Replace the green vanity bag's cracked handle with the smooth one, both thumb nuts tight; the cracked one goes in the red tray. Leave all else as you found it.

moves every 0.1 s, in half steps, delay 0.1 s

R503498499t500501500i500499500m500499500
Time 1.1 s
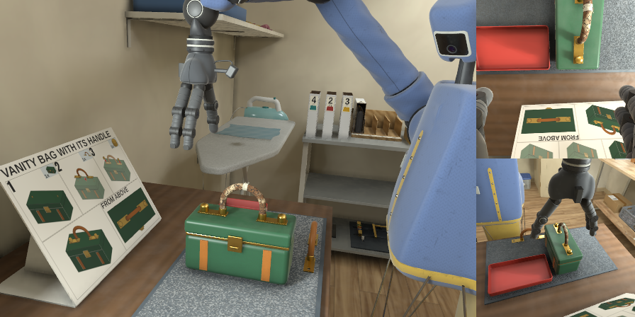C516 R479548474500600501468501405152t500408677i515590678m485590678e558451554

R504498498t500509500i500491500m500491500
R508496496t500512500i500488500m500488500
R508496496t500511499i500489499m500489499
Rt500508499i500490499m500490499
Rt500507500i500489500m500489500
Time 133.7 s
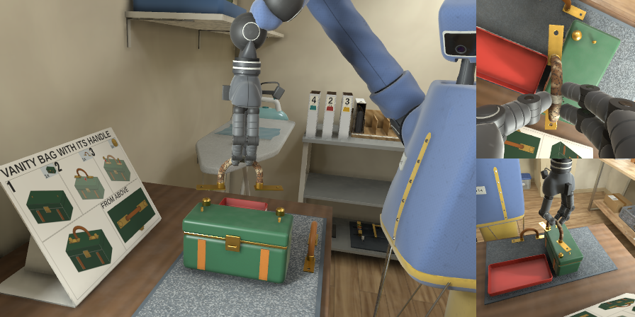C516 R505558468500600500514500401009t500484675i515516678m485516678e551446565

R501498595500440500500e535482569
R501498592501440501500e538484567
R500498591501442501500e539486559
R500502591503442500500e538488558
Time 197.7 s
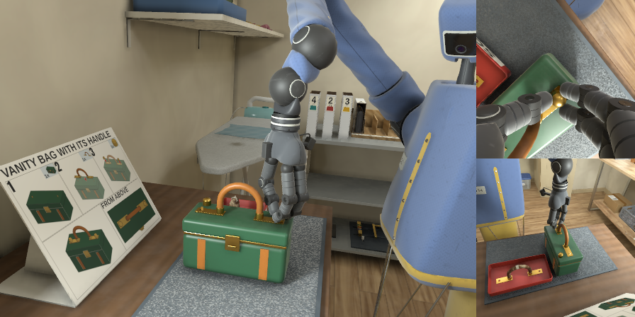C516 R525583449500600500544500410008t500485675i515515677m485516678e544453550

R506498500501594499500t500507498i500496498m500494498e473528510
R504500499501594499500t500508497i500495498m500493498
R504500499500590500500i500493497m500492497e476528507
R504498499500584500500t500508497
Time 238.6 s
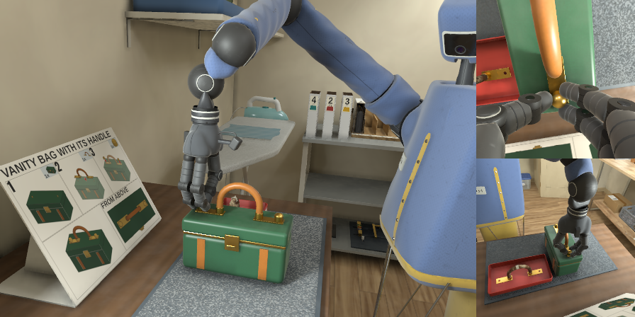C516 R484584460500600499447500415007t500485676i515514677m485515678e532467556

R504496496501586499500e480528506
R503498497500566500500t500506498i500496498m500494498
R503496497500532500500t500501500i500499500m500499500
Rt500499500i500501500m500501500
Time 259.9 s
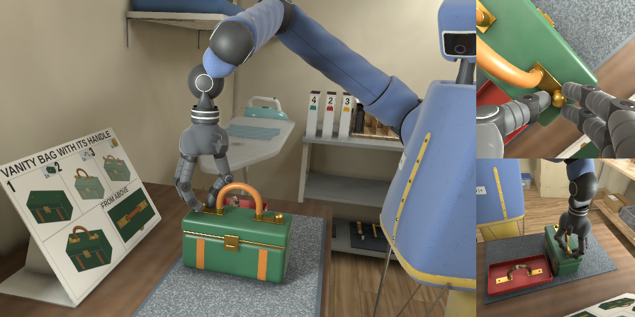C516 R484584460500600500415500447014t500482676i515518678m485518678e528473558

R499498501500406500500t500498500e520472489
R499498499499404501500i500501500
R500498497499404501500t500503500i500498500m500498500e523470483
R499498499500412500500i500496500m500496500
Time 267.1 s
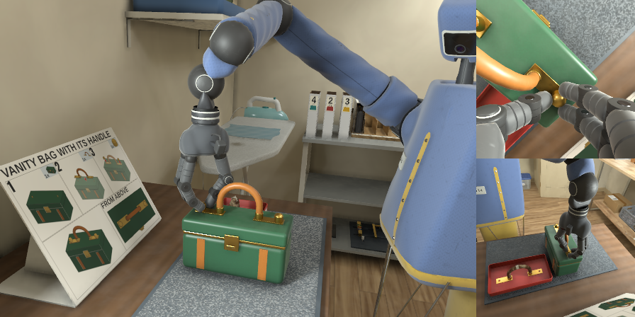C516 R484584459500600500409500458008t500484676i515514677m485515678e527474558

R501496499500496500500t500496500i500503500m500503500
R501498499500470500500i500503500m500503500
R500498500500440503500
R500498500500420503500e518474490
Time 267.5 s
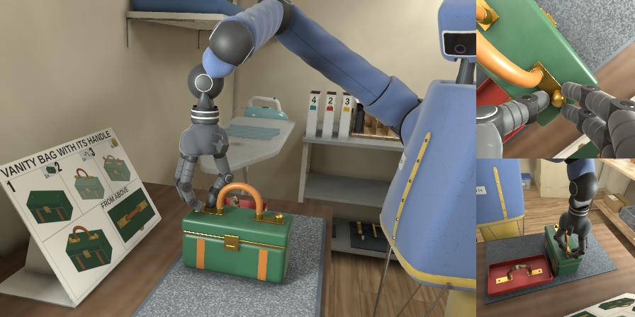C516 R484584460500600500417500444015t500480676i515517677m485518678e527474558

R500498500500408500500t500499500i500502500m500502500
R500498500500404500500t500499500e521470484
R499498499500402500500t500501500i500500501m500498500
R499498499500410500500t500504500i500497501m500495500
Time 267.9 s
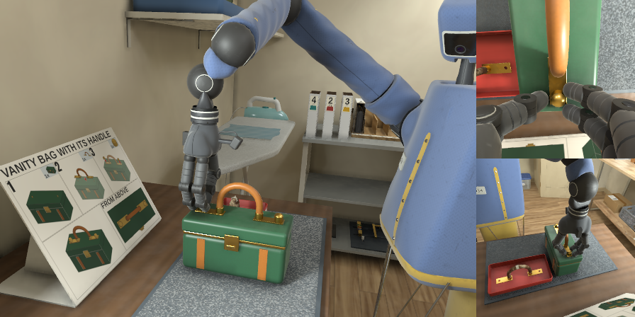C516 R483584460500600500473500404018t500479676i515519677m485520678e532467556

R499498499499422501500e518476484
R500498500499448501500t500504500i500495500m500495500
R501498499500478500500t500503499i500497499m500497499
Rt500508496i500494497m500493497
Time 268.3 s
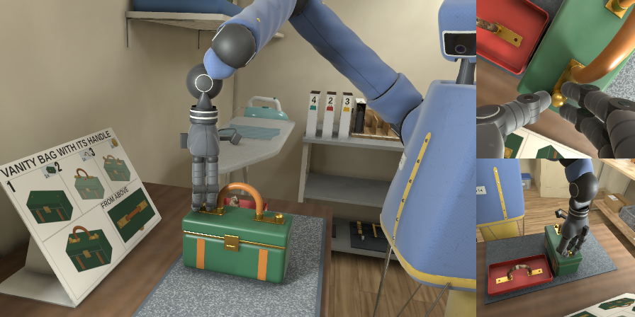C516 R483584460500600500523500403010t500483677i515515678m485515679e536461553

Rt500513494i500490495m500489495
R504498499501524501500t500513494
R504498499501554501500t500511496i500493498m500492497
R504498499500578500500t500510496e476532516
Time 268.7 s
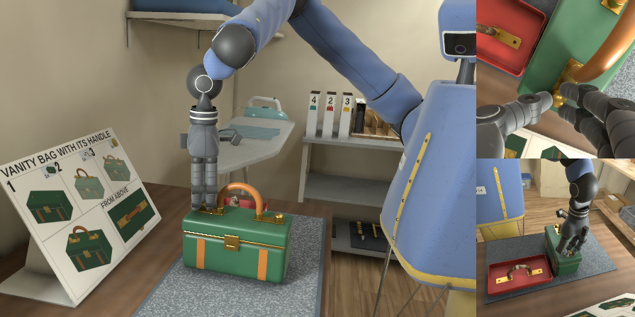C516 R483584460500600500510500401007t500485675i515513677m485514677e536462553

R504498499500592500500t500511496i500493498m500491497
R506498497500598500500t500513495i500491497m500489496e473536516
R504498496500598500500
R504498496500594500500e477534508
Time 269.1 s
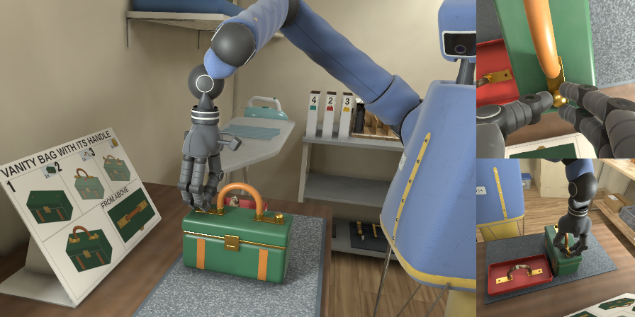C516 R484584460500600500443500418006t500485676i515513677m485514678e531469557

R504498496500584500500
R503498497501558499500t500507497i500495498m500495498
R503498497501526499500t500499500i500501500m500500501
R501496499500506500500t500498500i500502500m500502500
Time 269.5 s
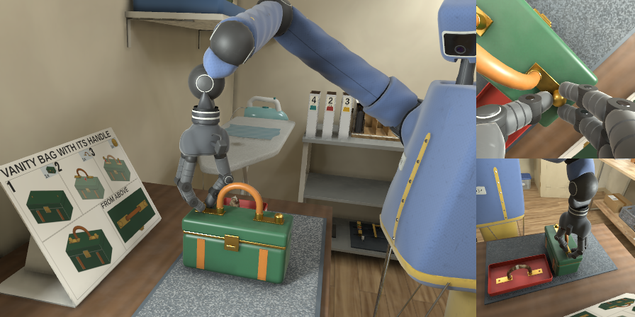C516 R484584460500600500409500458006t500485676i515513677m485514678e527475558

Rt500497500i500503500m500503500
R501498499500480500500t500497500i500504500m500504499
R501498499500450500500t500497500e510484493
R500498500500426500500i500503500
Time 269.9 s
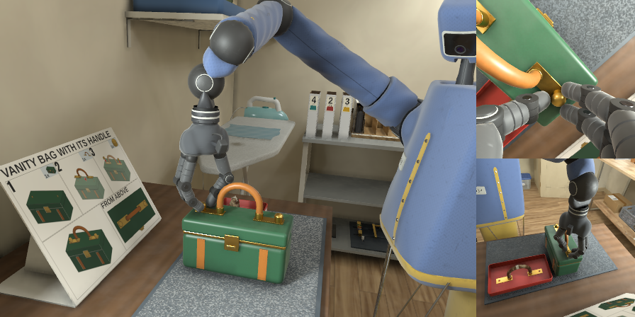C516 R484584460500600500414500448014t500481676i515517677m485517678e527475558

R500498500500412500500m500502500e518472487
R500500500500406500500t500499500i500502500
R500498500500404503500e521470484
R499498499499406501500t500504501i500496501m500496501
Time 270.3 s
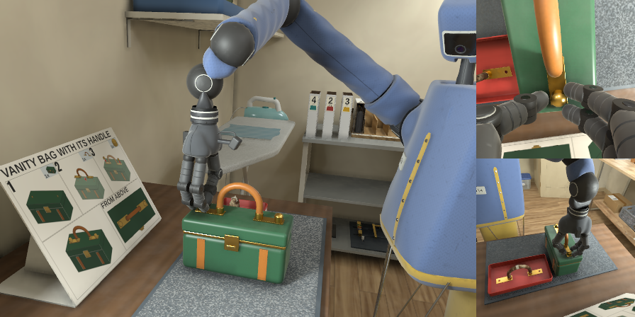C516 R484584460500600500466500406018t500480676i515520677m485520677e531468556

R499496499500416500500t500504501i500496501m500496501e520474483
R499498499500436500500t500504500i500496500m500496500
R501498496499466501500m500499499
R501500499t500507497i500495498m500495498
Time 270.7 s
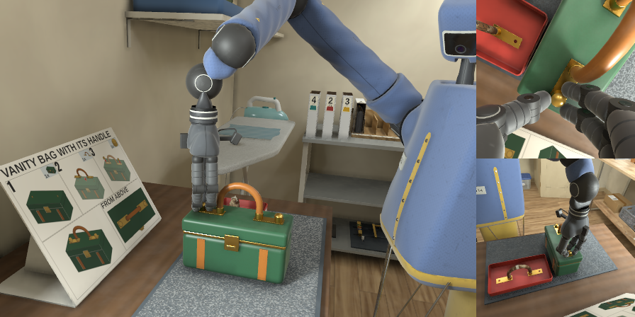C516 R483584460500600500521500402011t500483677i515516678m485516678e536462552

R501500499500498500500t500512495i500492497m500492497
R501498499500512500500t500511496i500492497
R503498497500542500500
R504498499500570500500e480524508
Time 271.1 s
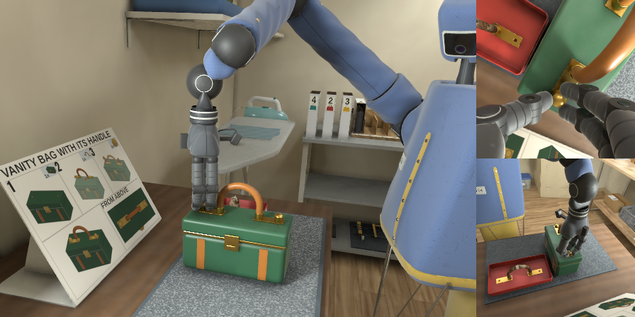C516 R483584460500600500515500401007t500485676i515514677m485515677e536462553

R504498499501588499500t500511495i500492497m500492497
R506498497501596499500t500512494i500490496m500490496e475536511
R504498496500598500500t500513494m500489496
R504498496500596500500e476536510
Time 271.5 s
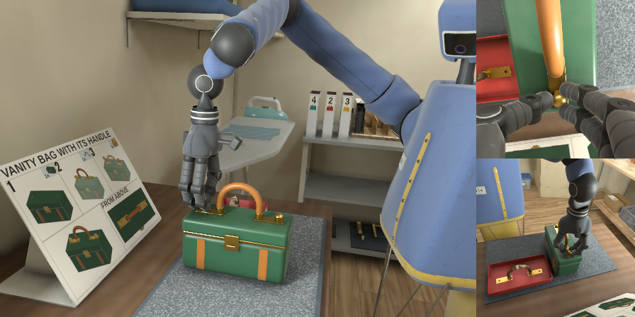C516 R484584460500600500450500414006t500486676i515514677m485515677e531468556

R503498497501588499500i500490496
R503498497501572499500t500513494
R503498497500540500500t500511496i500493497m500491497
Rt500508497i500495498m500492497
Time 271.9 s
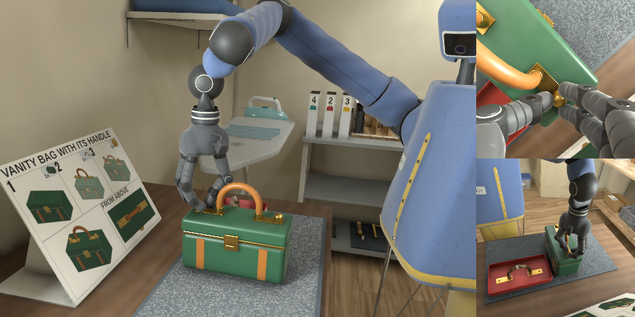C516 R484584459500600500410500457005t500486675i515512677m485515678e527475558

Rt500510496i500495498m500490496
Rt500511495i500494497m500489495
Rt500508497i500495498m500492497
Rt500502499i500499499m500498499
R501498499t500499500i500501500m500501500
Rt500498500i500502500m500502500
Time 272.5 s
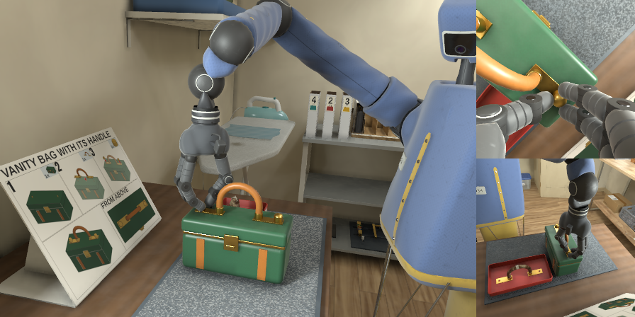C516 R484584459500600500409500458006t500486676i515513677m485516678e526476559

R501498499500492500500t500497500i500503500m500503500
R501498499500464500500t500496500i500504500m500504500e508486494
R500498500501436501500i500504500
R500498500501416501500
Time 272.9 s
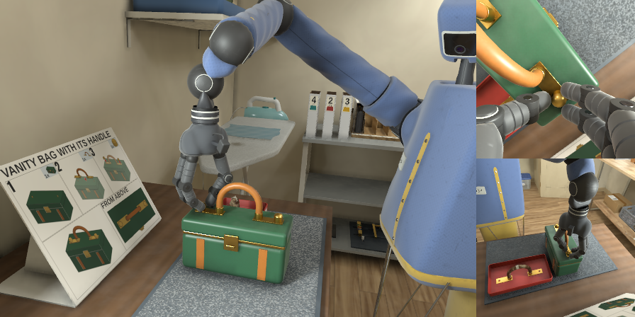C516 R484584460500600500419500442014t500482676i515516677m485519678e527474558

R501498499500406500500e520472489
R500498500499404501500t500499500i500502501
R500498500499404501500t500501501i500500501m500497500e521470484
R499498499500412500500t500503501i500498501m500495500
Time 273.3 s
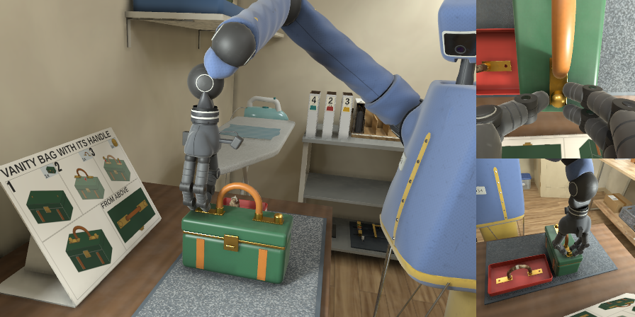C516 R484584460500600500477500403017t500480676i515519677m485521678e532467556

R497498497500424500500i500497501
R499498499500454500500t500504500i500496500m500495500
R501500499t500502499i500499500m500499500
R503500497499498501500t500507497i500496498m500495498
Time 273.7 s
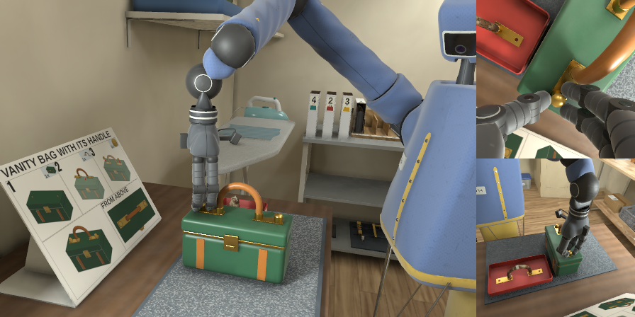C516 R483584460500600500523500403010t500483677i515516678m485516678e536462553

R501498499499502501500t500511495i500494497m500492496
R503498497500528500500m500493497e493508501
R504498499501560499500t500508497i500496499
R506498497501582499500t500509497i500495499m500493498
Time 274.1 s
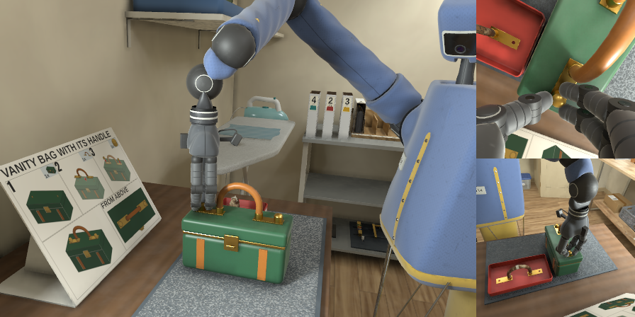C516 R483584460500600500508500400007t500485676i515513677m485515677e535463553

R506498497500594500500t500511496i500494498m500490497e475536514
R504498499500598500500t500512495i500494498m500488496
R504500496500598500500t500512495m500488495e475536511
R501502496501592499500t500512495i500495498m500486494
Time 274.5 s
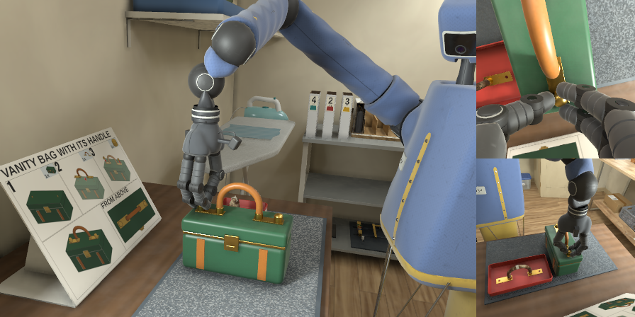C516 R484583460500600500441500419002t500488675i515509676m485515678e530470557

R501504496501582499500t500508497i500498500m500492498
R503506497500554500500t500506498i500502501m500494498e486522503
R501504499500522500500t500501500i500505502m500498500
Ri500507502
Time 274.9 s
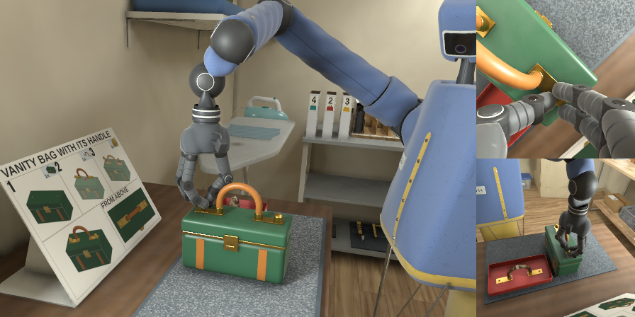C516 R484583459500600500409500458000t500489675i515505674m485514677e527475559

hold
Rt500501500
R500502500t500499500i500508503m500499500
R500500500t500493501i500512503m500504500
R500498500500498500500t500488502i500516504m500508501
R500496500500494500500t500488502i500516504m500508501
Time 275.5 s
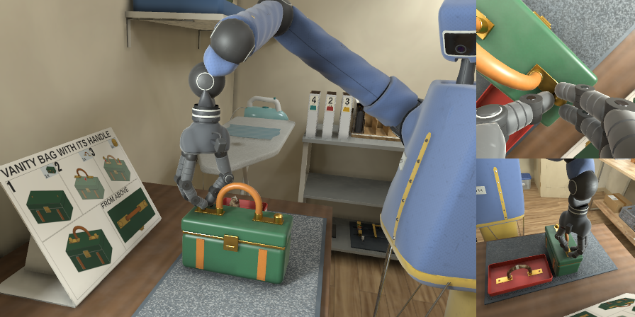C516 R484583459500600500409500459006t500485676i515511675m485516677e527475559

R501492499500488500500t500492501i500510502m500507501
R503486497501484501500t500498500i500502500m500501500
R503474497501474501500t500498500i500502500m500502500
R503462497500460500500i500501500
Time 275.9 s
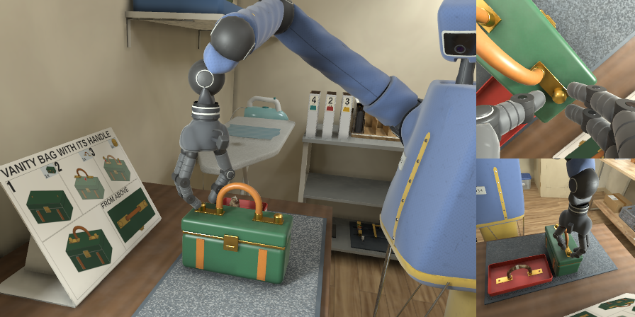C516 R484581460500600500414500449025t500476677i515523678m485523678e528473559

R504446496500454500500t500490500i500509500m500510500e541444482
R506432494500452500500t500483500i500517500m500517500e561422470
R513422487500452500500t500477500i500524500m500524500e558430470
R517420483500452500500t500474500i500527500m500526500
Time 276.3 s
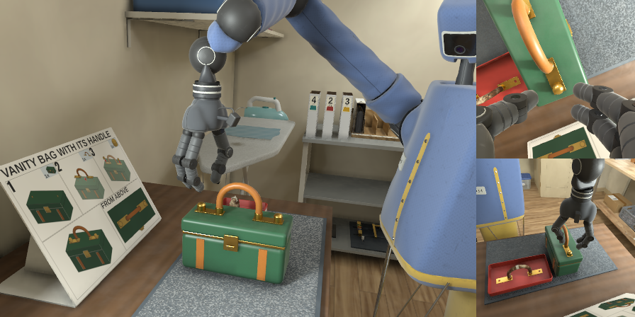C516 R485568459500600500437500422049t500463677i515535678m485535678e537461555

R517426480500452500500t500479500i500522500m500522500
R517434480500454500500t500487499
R517442480501466501500
R517450480501480501500
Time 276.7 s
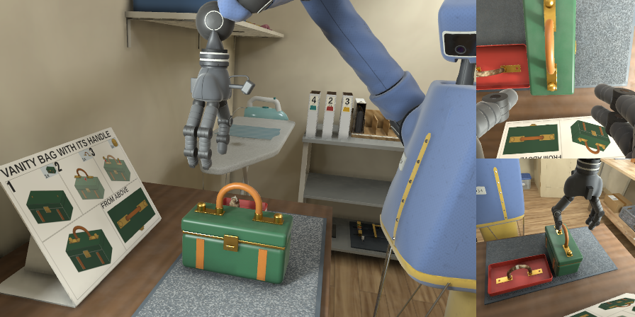C516 R488552455500600500468500405098t500439677i515559678m485559679e548449550

R514460483
R511468489e517484486
R507480493
R504490496
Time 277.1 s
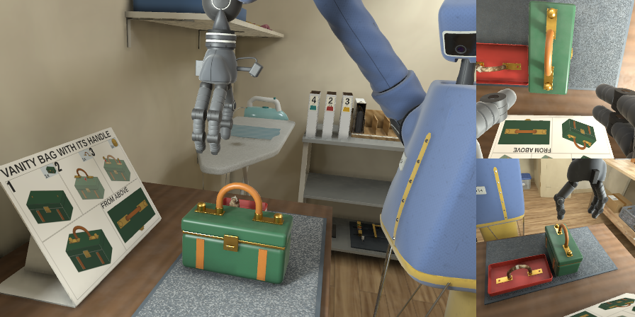C516 R491544452499600500474500404100t500438676i515560678m485560678e554444546

hold
hold
hold
hold
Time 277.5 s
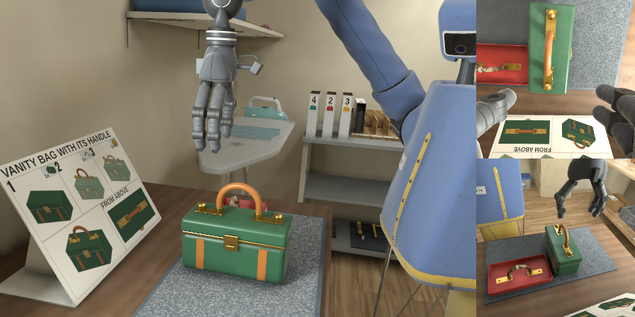C516 R491544452500600500473500404100t500438676i515560678m485560678e554444546

hold
hold
hold
hold
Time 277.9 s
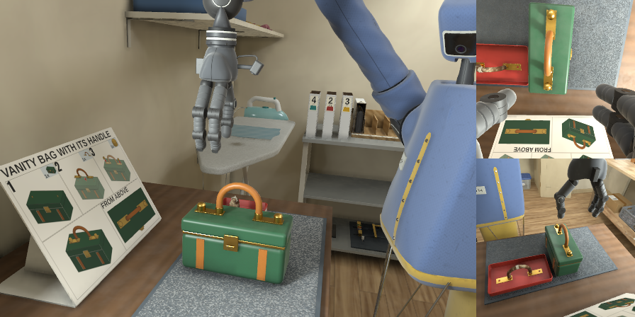C516 R491544452500600500473500404100t500438676i515560678m485560678e554444546

done
